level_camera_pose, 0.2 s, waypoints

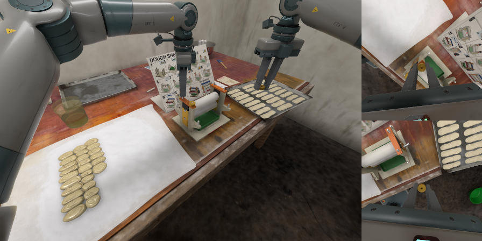R 318 278 507, 0 100 0, 100 0 10, 26. L 8 316 533, 0 100 0, -5 0 100, 25. Base. Head 0 42. Camera 516, 0 67 74, 100 0 0
R579570377500600500600500510026 L502579383500600500495500600025 B500500500 E500500

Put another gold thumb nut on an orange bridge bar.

R579570377500600500600500510000 L502580383500600500494500600000 E499500
